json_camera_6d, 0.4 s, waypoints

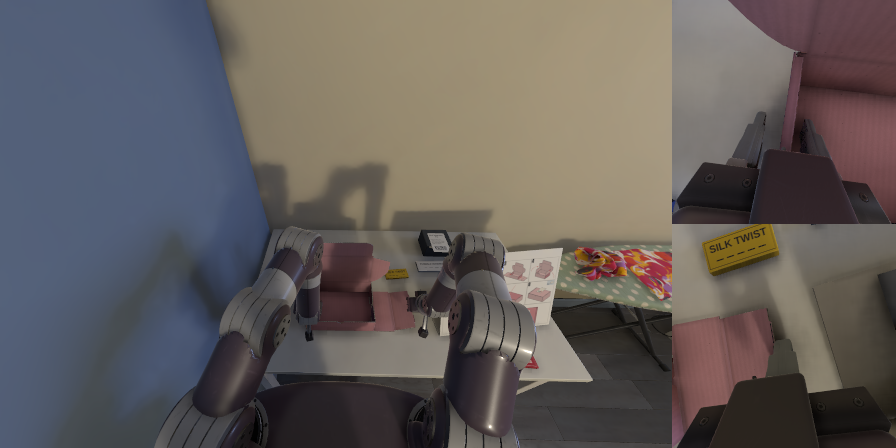R 300 311 904, 1 31 95, 100 1 -2, 0. L -108 307 904, -12 20 97, 99 13 9, 46. Base. Camera 1653, 0 -73 -69
{"right": {"position": [0.300, 0.311, 0.904], "rotation": [0.013, -0.951, 0.309, 1.000, 0.009, -0.016], "gripper": 0.000}, "left": {"position": [-0.108, 0.307, 0.904], "rotation": [0.110, -0.970, 0.217, 0.987, 0.133, 0.093], "gripper": 0.046}, "base": [0.000, 0.000, 0.000]}

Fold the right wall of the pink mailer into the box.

{"right": {"position": [0.276, 0.282, 0.878], "rotation": [0.008, -0.950, 0.312, 1.000, 0.005, -0.011], "gripper": 0.000}, "left": {"position": [-0.108, 0.309, 0.909], "rotation": [0.110, -0.974, 0.199, 0.986, 0.132, 0.102], "gripper": 0.046}, "base": [0.000, 0.000, 0.000]}
